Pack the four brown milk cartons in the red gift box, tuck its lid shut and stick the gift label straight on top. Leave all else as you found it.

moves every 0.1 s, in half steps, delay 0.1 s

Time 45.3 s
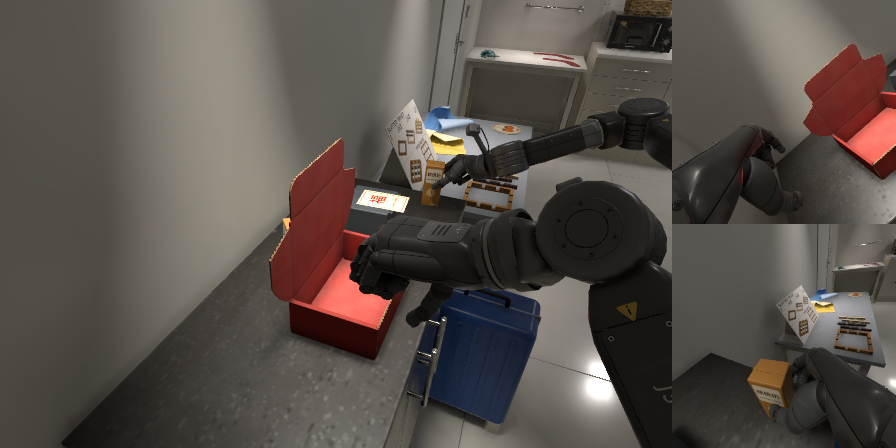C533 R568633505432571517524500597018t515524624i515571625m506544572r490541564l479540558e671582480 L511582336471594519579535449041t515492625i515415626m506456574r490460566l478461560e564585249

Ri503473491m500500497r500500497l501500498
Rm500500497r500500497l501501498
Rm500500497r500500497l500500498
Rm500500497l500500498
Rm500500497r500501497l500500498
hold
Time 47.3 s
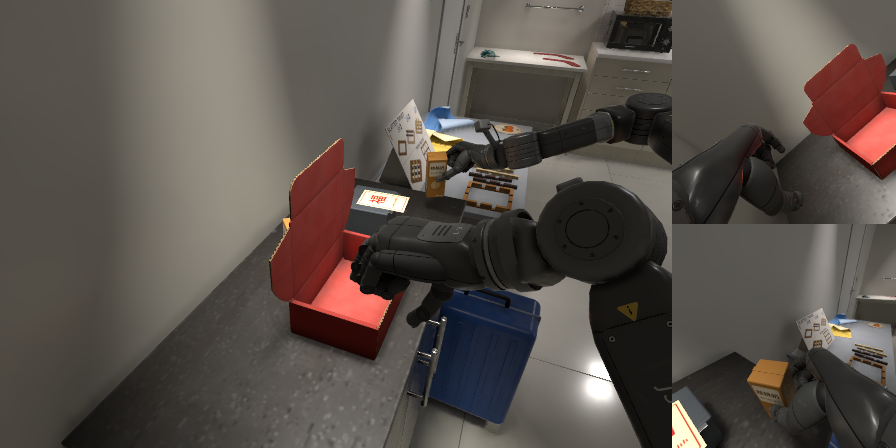C533 R566621495436575516501480598019t514524624i514571625m506545563r490543556l478542551e673579480 L511582336471594519579535449041t515492625i515415626m506456574r490460566l478461560e564585249

R483456421539454480500
R485456417539452480500
R483454417539452480500
R483456415539452480500
R481456413539454480500e480470495
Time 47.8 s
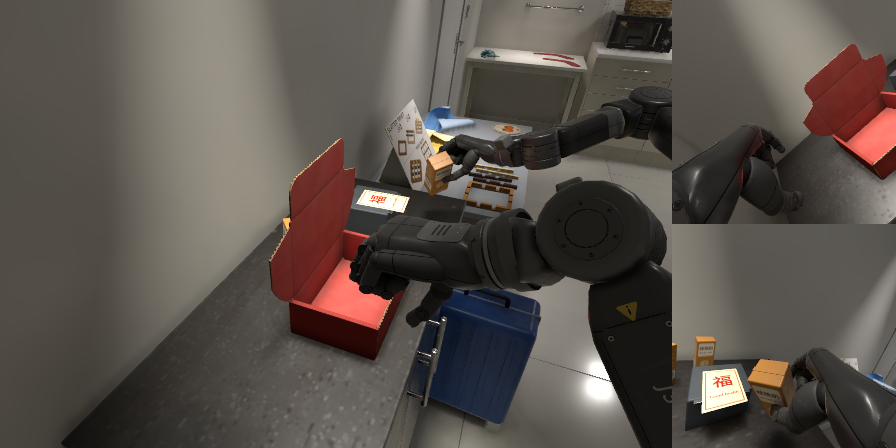C533 R562611476443580518459454578019t514524624i514571625m506545563r490543556l478542551e672576479 L511582336471594519579535449041t515492625i515415626m506456574r490460566l478461560e564585249

R481460413539454480500e476466493
R479462413539454480500e471462492
R477466417539454478500
R475468417537452478500
R473472420537452480500
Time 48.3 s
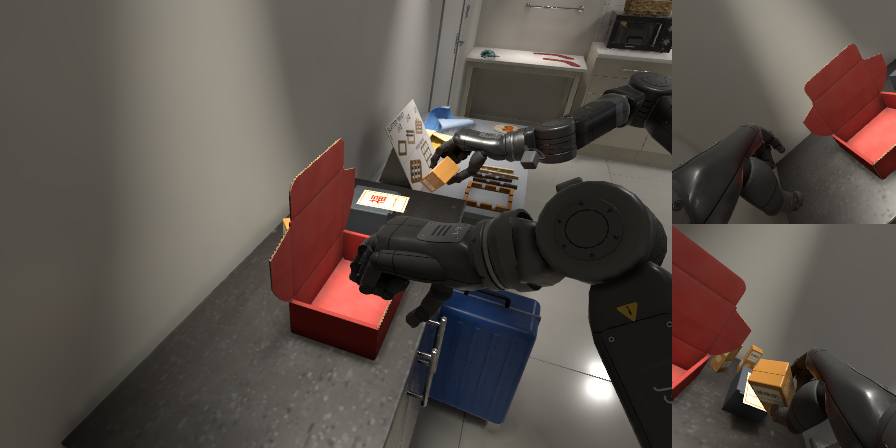C533 R556602456450583524426445537019t514524624i514571625m506545563r490543556l478542551e666567478 L511582336471594519579535449041t515492625i515415626m506456574r490460566l478461560e564585249

R473476422539452480500e459452479
R469482424539454480500e454446475
R467486428539454480500e452446471
R466492432537454480500e450450467
R462498438539452480500e450450463
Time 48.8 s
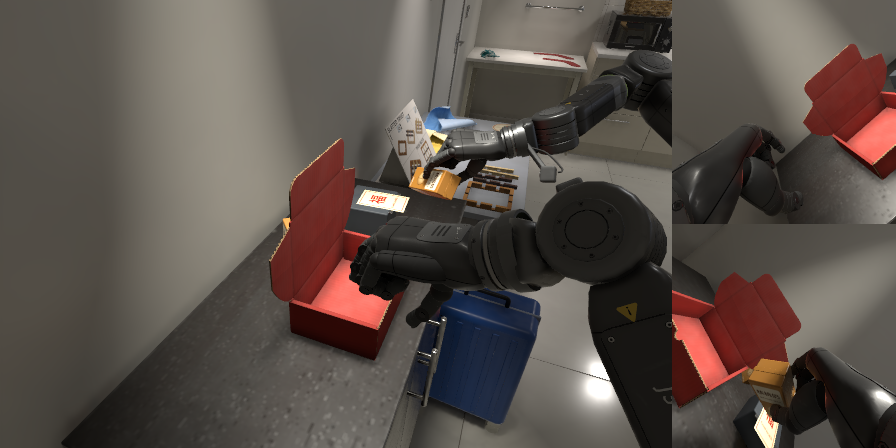C533 R549598437455583533411456488019t515524624i514571625m506545563r490543556l478542551e655556472 L511582336471594519579535449041t515492625i515415626m506456574r490460566l478461560e564585249

R460506444539454480500e445452457
R457512451539454480500
R453520455539454480500e437474458
R449526459539452480500e433486458
R448538467537454480500e432504462
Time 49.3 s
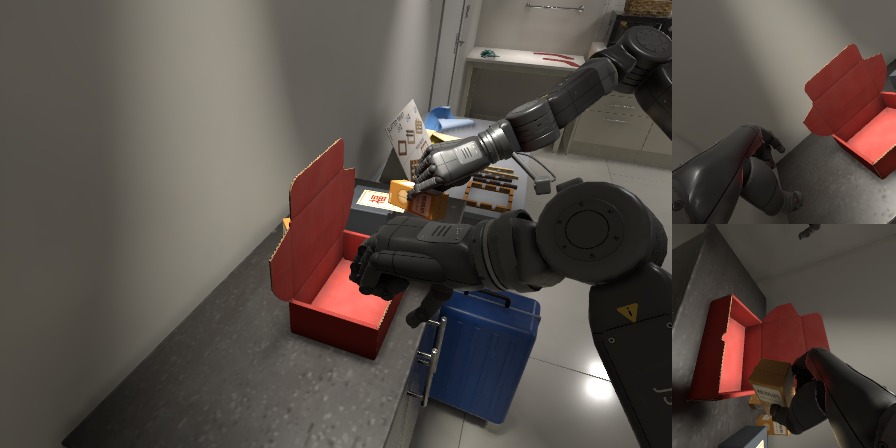C533 R538600424455579542419484443019t515524624i514571625m506545563r490543556l478542551e641545462 L511582336471594519579535449041t515492625i515415626m506456574r490460566l478461560e564585249

R444546475537452480500e427514460
R441556484539452480500e425526461
R439558490539454480500
R447552493533460484500
R460540496525468486500
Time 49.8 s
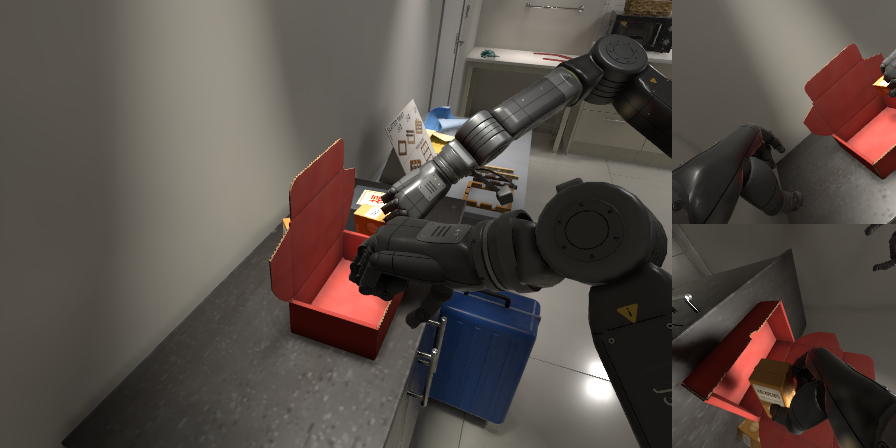C533 R523613419451573548448520417019t515524624i514571625m506545563r490543556l478542551e623549452 L511582336471594519579535449041t515492625i515415626m506456574r490460566l478461560e564585249

R480522499516480493500
hold
hold
hold
hold
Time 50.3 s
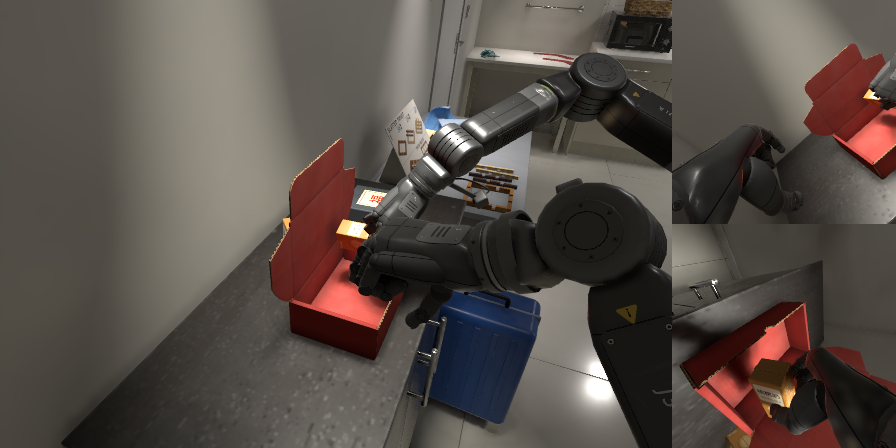C533 R517619418448570549463533413019t515524624i514571625m506545563r490543556l478542551e616555449 L511582336471594519579535449041t515492625i515415626m506456574r490460566l478461560e564585248

hold
R502498502
R502498504
hold
hold
